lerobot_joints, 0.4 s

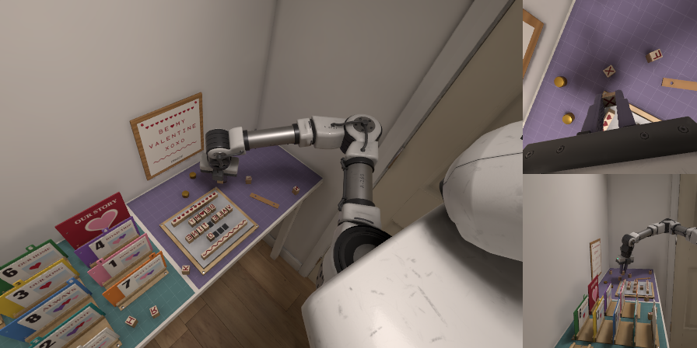R joints 49 102 -98 116 -99 81 -77, 732 22 78, 24 -16 -96, -57 -82 0, 19. Torso joints 611. Base. Camera 218 287 780, 50 -43 -75, -52 -85 14
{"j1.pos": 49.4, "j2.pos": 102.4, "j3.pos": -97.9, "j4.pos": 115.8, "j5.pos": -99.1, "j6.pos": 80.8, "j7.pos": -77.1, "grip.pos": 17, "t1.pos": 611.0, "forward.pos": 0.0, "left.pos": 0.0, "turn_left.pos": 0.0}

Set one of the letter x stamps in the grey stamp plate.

{"j1.pos": 43.9, "j2.pos": 102.5, "j3.pos": -97.3, "j4.pos": 129.0, "j5.pos": -92.7, "j6.pos": 91.7, "j7.pos": -29.1, "grip.pos": 0, "t1.pos": 611.5, "forward.pos": -0.2, "left.pos": -0.2, "turn_left.pos": 0.0}
